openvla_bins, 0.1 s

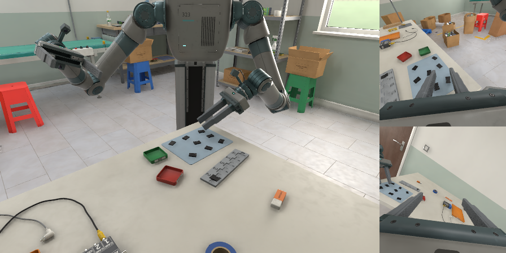R -340 -174 709, 67 47 -58, -63 -6 -77, 128. L 51 -14 876, -80 60 3, -30 -44 85, 44. Camera 1245, 1 -88 -47

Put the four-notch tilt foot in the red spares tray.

128 128 128 128 128 128 255 128 128 129 128 128 128 88
